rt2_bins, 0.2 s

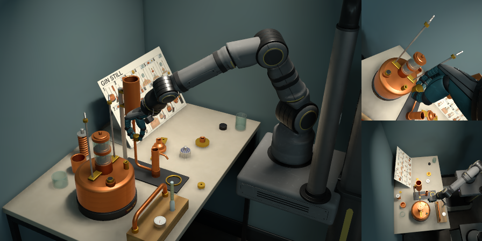R 496 245 1020, 0 0 -100, 100 -4 0, 15, tips 13 23 104, 18 52 106, 4 50 105. Base. Camera -203 1271 1841, 40 -75 -53, -89 -46 0

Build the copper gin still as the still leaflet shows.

0 158 140 143 129 129 146 254 128 128 128 128 128 128 128 128 128 128 128 128
